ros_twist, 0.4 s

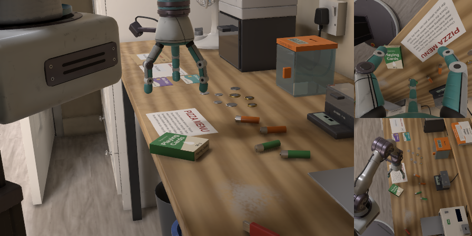R 431 37 105, -2 0 -100, 89 -45 -2, 101, tips 0 -58 124, 49 28 125, -49 28 125. Camera -310 -464 352, 78 53 -34, 55 -84 -4

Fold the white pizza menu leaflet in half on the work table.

twist: {linear: {x: 0.038, y: 0.105, z: -0.061}, angular: {x: 0.00, y: -0.01, z: -0.50}}
gripper: {position: 0.109}
thumb: {thumb_x: 0.000, thumb_y: 0.000, thumb_z: 0.000}
index: {index_x: 0.000, index_y: 0.000, index_z: 0.000}
middle: {middle_x: 0.000, middle_y: 0.000, middle_z: 0.000}
